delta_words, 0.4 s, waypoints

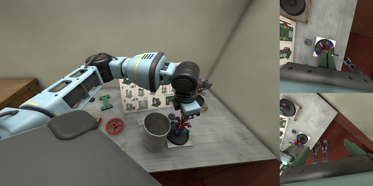R 462 137 112, 0 100 0, 81 0 -59, 110. L 200 343 242, 32 95 2, 8 0 -100, 2. Base. Head 36 41. Camera 521, 0 66 75, 100 0 0

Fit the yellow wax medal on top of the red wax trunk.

R right 0 L up 1 tipaway 0 open 14 B500500500
